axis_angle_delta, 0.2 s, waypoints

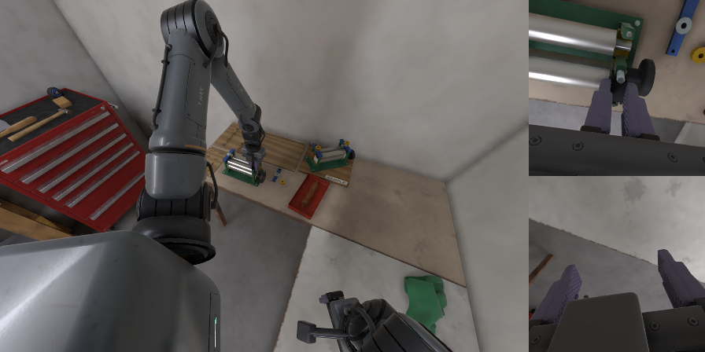R 319 24 243, 0 0 -100, 0 -100 0, 94. L 205 632 110, 0 0 -100, 84 -54 0, 17. Base. Head 82 52. Camera 171 74 754, 9 61 -79, 99 -14 0

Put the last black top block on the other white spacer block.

left position: 0.0 0.0 -0.4; rotation: 0.97 -0.17 -0.15 0.1; gripper: 0.0
base: 0.0 0.0 0.0
head: -0.1 0.0
